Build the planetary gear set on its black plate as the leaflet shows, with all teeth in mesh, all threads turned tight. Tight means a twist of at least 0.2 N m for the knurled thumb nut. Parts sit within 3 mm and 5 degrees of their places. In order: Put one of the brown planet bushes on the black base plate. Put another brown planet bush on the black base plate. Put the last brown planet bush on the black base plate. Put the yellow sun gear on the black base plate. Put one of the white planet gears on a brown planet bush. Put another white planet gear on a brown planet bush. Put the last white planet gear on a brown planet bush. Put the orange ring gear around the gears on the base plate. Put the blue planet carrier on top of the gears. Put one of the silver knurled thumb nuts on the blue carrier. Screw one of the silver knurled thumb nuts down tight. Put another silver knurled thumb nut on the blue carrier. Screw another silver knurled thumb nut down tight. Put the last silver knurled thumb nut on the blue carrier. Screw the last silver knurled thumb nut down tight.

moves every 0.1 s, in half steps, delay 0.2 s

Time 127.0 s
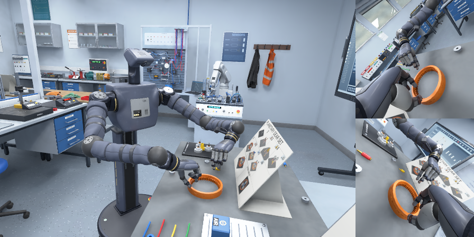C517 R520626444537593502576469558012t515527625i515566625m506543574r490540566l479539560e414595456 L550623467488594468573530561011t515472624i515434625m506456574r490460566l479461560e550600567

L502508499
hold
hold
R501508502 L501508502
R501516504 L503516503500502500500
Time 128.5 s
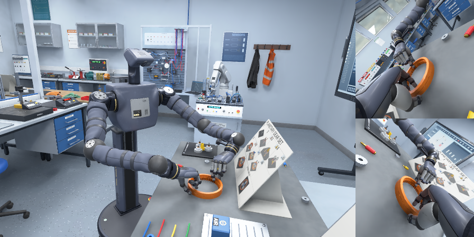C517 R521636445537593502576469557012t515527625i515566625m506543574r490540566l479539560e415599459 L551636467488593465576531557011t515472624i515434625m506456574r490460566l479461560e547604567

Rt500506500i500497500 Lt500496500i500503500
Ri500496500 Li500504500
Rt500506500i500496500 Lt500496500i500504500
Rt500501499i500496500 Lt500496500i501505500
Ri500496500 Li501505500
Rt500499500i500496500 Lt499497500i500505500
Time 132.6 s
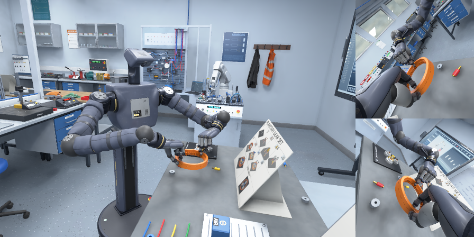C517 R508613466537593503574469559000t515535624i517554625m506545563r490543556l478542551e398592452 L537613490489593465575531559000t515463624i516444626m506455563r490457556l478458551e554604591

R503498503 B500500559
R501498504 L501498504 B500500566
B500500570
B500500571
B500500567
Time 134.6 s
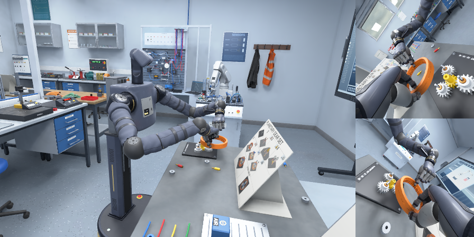C517 R548614519531593521536468588000t515535624i517554625m506545563r490543556l478542551e459593452 L562614554508593465536531588000t515463624i516444626m506455563r490457556l478458551e533605654

R473508548500486500500 L453508553500486500500
R473512548500486500500 L453512553498486501500
R474516546500486500500 L457516552498486501500
R481526535500490500500 L467528538500490500500
R489536521500494500500 L480536522
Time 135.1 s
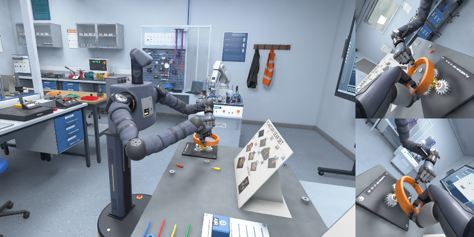C517 R541616532528593525524468592000t515535624i517554625m506545563r490543556l478542551e461596455 L550616569513593465523531592000t515463624i516444626m506455563r490457556l478458551e520603675

R495536508 L491534510501498502500
R498528501 L496526501
R500514500 L498514501
R500502500 L500504500
hold
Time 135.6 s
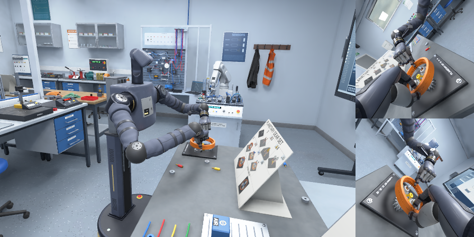C517 R539624535527593526521468592000t515534624i517554625m506545563r490543556l478542551e460600456 L547624572514593466521531593000t515463624i516444626m506455563r490457556l478458551e515603679

hold
R500500500500498500500 L500500500
R500504500 L500504500
R500508500 L500508500
R499510498t501510497i501491497 L500508500499500498500
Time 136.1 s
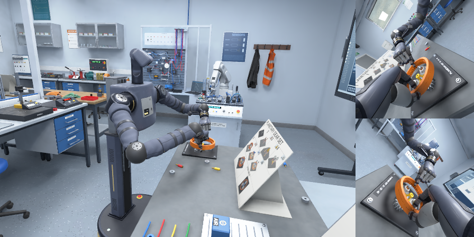C517 R539624535527593526520468593000t515534624i517554625m506545563r490543556l478542551e460600457 L548625572514593466521531593000t515463624i516444626m506455563r490457556l478458551e515604679

R499508498 L498508501
R500508500499500498500 L498510501
R500510500 L500510500
R498510501 L499510498
R499508498e499496496 L499510498499502498500
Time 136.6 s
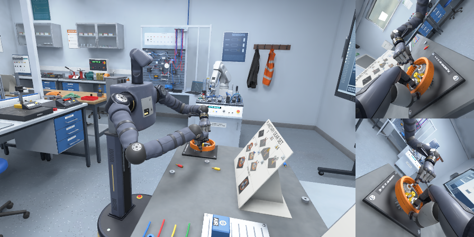C517 R539627535528593526520468593000t515535624i516554626m506545563r490543556l478542551e460602457 L548627572514593466521531593000t515463624i516444626m506455563r490457556l478458551e514605679

R500508500 L500508500
R500510500 L498508501
R498510501 L498510501
R500510500 L500510500
R500510500 L500508500
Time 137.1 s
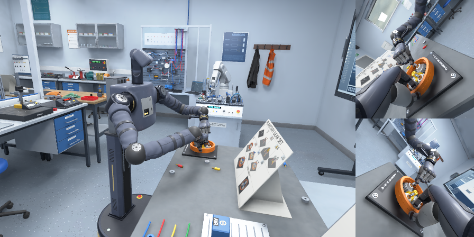C517 R539630535528593526520468593000t515535624i516554626m506545563r490543556l478542551e459602457 L547630572515593466522531593000t515463624i516444626m506455563r490457556l478458551e513606679

R500508500 L500508500
R498506501 L500508500
R498506501 L500506500
hold
hold
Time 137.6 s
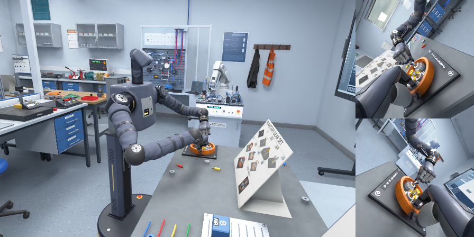C517 R539632535528593526520468593000t515535624i516554626m506545563r490543556l478542551e459603457 L548633572515593466522531593000t515463624i516444626m506455563r490457556l478458551e513606679

L498500501
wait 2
L500500500
R500500500t501505498i501495498 Lt501495498i501507498
Rt500499500i500499500 Lt500501500i500501500
Rt500498500i500502500 Lt500502500i500499500
Rt500497500i500503500 Lt500503500i500497500
Lt500503500i500496499
hold
Rt500501500i499504500m500499503r500499502l500499502 Lt500501500
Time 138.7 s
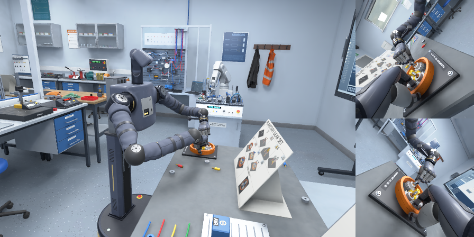C517 R539632535528593526520468593003t515532624i516556626m506545563r490543556l478542551e459603457 L547633572515593466522531593002t515466624i516442626m506455563r490457556l478458551e513606679

Rm500500504r500498506l500499503 Lm500502503r500502504l500501503
Rt500502501m500498505r500499504 Lm500502505r500501504
Rt500501501m500500507r500497504l501499505 Lm500501507r500502507l501502506
Rr500498504l501499504 Li499500500l500501503
Rl501499504 Lm500500503r500500503l500500503
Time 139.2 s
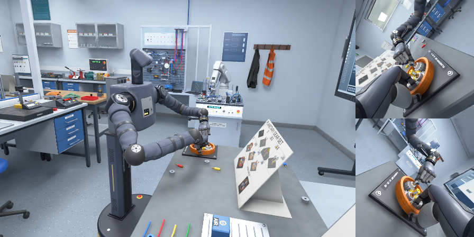C517 R539632535528593526520468593004t515533624i516560626m506543568r490541560l478541554e459603457 L547633572515593466522531593004t515467624i516439625m506457567r490458559l478459554e513606679

Rm500500502 Lm500500502r500500502l500500502
R500490500r500501501 L500488500501498502500m500500502r500500502
R500472500r500501501 L502466499501496502500m500500502
R498452494498504501500 L508448499502492506500m500500502r500500502l501500501
R494438483498508501500 L516440498505484513500m500499502
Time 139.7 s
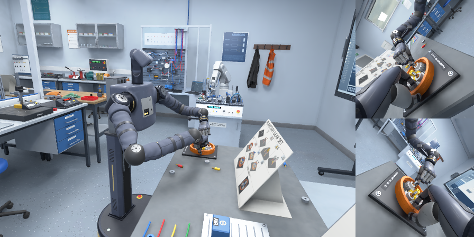C517 R539631535528593525520468593004t515533625i516561626m507543574r490540565l479539559e459602457 L548631572514593466521531593004t515467624i515439625m507457572r490459565l478460558e514605679

R488442468497514503500 L524446496506476517500
R485462452498522505500r500500501 L526460495508472521500l500501501
R483478440498528507500 L526474495506470521500
R480484439498530507500 L528482496506472521500
R481484443498528505500m500500501 L528486496504472522500
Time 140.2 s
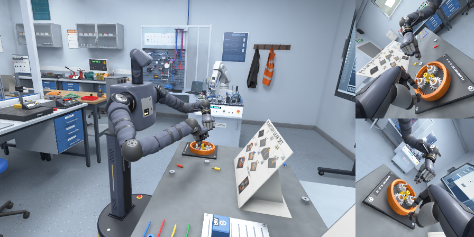C517 R537618526528594519534471590004t515533625i516561626m507543574r490540566l479539559e453594450 L553618571506596473497527596004t515467624i515439625m507456574r490459566l479461560e520602675

R483486447498526505500e455470476 L526486497502470523500
R485488452498522507500 L527486499501470521500
R488490462499518504500 L527486499499472522500
R493494475499512503500 L529486498497472522500
L529486498497472520500
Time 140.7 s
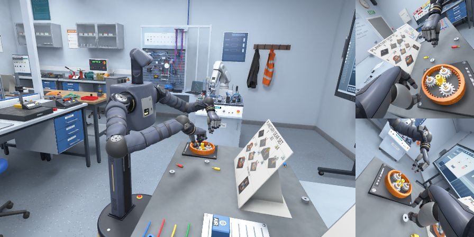C517 R532614511527596511556475579004t515533625i515561626m507543574r490540566l479539559e441588444 L560613570493597475466521591004t515467624i515439625m507456574r490459566l478461560e524601671

L528486501495472521500
L526488501493470522500
L528488501492470520500
L527486499492472520500
L525486499490472521500
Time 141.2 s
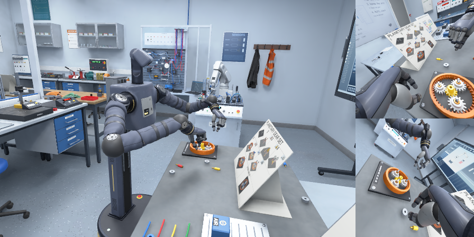C517 R531614509526596509559476577004t515533625i515561626m507543574r490540566l479539559e440587444 L567610570481592466438515577004t515467624i515439625m507456574r490459566l478461560e526601669

L526488501490472519500
L526488501487472517500
L525488499487470517500
L525488499486470516500
L523488500484472514500
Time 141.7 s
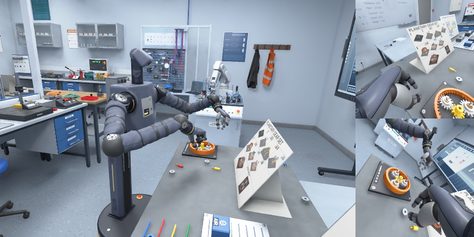C517 R531614509526596509559476577004t515533625i515561626m507543574r490540566l479539559e440587444 L575606569475584451417508556004t515467624i515439625m507456574r490459566l478461560e527602668

L524488502484472514500
L524488502481470513500
L522490501483472511500
L517492500486478509500
L515492499488482507500
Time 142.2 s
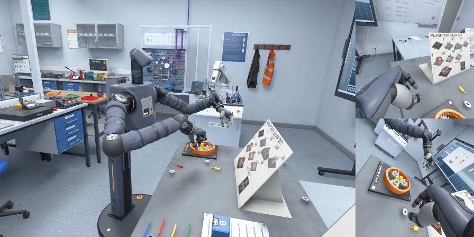C517 R531614509526596509559476577004t515533625i515561626m507543574r490540566l479539559e440587444 L582602569481571432404502529004t515467624i515439625m507456574r490459566l478461560e525605668

L510494498491486503500
L506496500494492502500
hold
hold
hold
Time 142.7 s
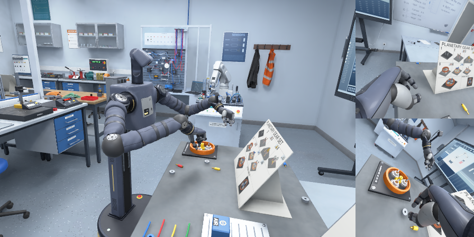C517 R531614509526596509559476577004t515533625i515561626m507543574r490540566l479539559e440587444 L585600568487564424401500517004t515467624i515439625m507456574r490459566l478461560e524606667

Rt500498500i500503500
Rt500489502i499514502
Rt500474502i499529502
Rt500463499i499536499
Rt501466496i501530496
Rt500479496
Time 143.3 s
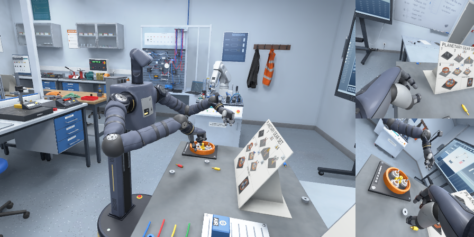C517 R531614509526596509559476577043t515509627i514589628m507544575r490540566l479539559e440587444 L585600568487564424401500517004t515467624i515439625m507456574r490459566l478461560e524606667

Rt500491498
hold
hold
R491502480500504500500t500512501i499492501
R481506458499510503500i499489501
R470510436499516503500t500512501i500487501
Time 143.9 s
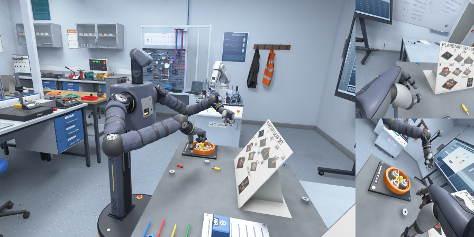C517 R531614509526596509560476577071t515488623i516605624m507544575r490540566l479539559e438587443 L585600568487564424401500517004t515467624i515439625m507456574r490459566l478461560e524606667

R465512421497518503500t500509496i500487491
R462514414497520503500t500511490i500487486
R462514412497522503500t501512483i501490484
R460514408497522503500t501508495i500499502m500500499
R460514408498520505500t499500497i500499496
